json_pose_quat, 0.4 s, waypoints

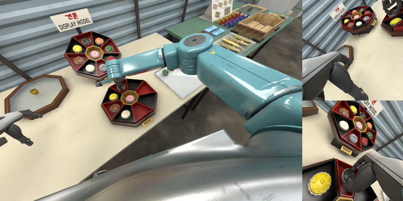R 570 17 56, 0 0 -100, 100 -4 0, 27, tips 15 17 125, 15 74 125, 7 45 62. L 407 391 102, 0 0 -100, -100 5 0, 96, tips 15 12 123, 21 -105 124, 4 -105 125. Base. Head -19 57. Camera 124 -22 529, 51 -17 -84, -32 -95 0
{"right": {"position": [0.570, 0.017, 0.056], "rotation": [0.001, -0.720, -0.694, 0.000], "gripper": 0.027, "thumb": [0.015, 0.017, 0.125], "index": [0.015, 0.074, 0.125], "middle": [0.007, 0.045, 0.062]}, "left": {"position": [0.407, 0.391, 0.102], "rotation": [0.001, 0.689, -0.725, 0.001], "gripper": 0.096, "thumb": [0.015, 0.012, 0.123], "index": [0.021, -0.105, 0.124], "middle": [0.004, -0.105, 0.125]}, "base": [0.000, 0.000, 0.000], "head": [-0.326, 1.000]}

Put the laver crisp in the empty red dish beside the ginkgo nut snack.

{"right": {"position": [0.569, 0.016, 0.041], "gripper": 0.013, "thumb": [0.015, 0.018, 0.125], "index": [0.015, 0.073, 0.125]}, "left": {"middle": [0.004, -0.106, 0.125]}, "head": [-0.323, 1.000]}
